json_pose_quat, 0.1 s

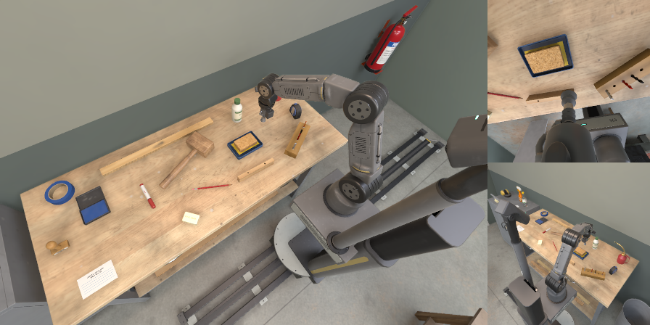R 530 100 197, 0 0 -100, 0 -100 0, 40. Base. Camera 44 606 992, 38 -33 -86, -57 -82 6
{"arm": {"position": [0.530, 0.100, 0.197], "rotation": [0.002, 1.000, 0.000, -0.002], "gripper": 0.040}, "base": [0.000, 0.000, 0.000]}

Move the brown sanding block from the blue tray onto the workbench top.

{"arm": {"position": [0.547, 0.139, 0.165], "rotation": [0.000, 1.000, 0.000, 0.000]}}
